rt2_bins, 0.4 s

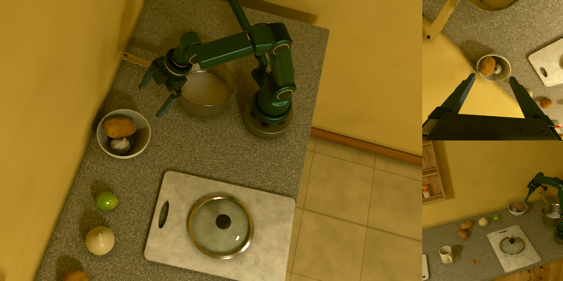R 329 -122 195, 40 -8 -91, -3 99 -10, 80. Camera 653 499 1422, -29 -33 -90, -86 51 10

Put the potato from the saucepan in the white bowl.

1 128 128 128 128 128 128 0
